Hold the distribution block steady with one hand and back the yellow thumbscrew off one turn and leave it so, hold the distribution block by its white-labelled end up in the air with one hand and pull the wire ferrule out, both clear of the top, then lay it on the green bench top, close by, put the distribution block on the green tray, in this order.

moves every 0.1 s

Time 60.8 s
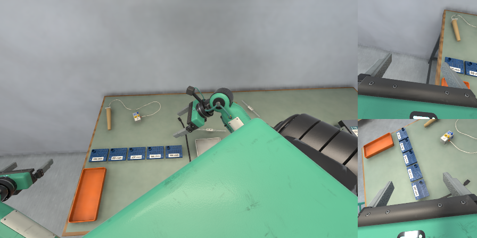C553 R497640347431572502516513598110e593641285 L361647310482561577598515511110e442651223 E465554

R494504510493507493500 L518498511495519526500
R493504511492508493500 L521497513494521529500
R491505513492509492500 L525498515492524533500e484503472
R490506514492509491494 L528498518491526536496e478502471
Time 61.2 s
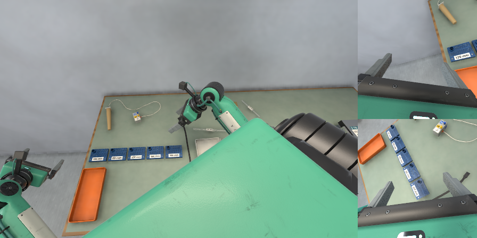C553 R494642353439579501530522593110e587642294 L370646317480560577580556477110e438653213 E465554

R488507515491510491500 L531500520491529539500
R487507516491511491493 L532500522491530540495
R486507517492512490500 L534501522490530541500
R486507517492512490491e477497527 L535502523489530542494
